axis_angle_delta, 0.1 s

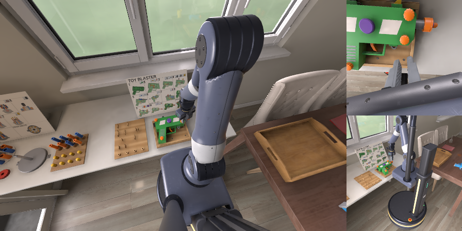R 347 -14 877, -5 1 -100, 36 -93 -3, 15. Base. Head -13 58. Camera 8 138 1519, 52 -12 -85, -23 -97 0

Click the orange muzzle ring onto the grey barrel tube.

position: 0.5 -5.5 1.0; rotation: -0.99 0.13 0.09 0.4
base: 0.0 0.0 0.0
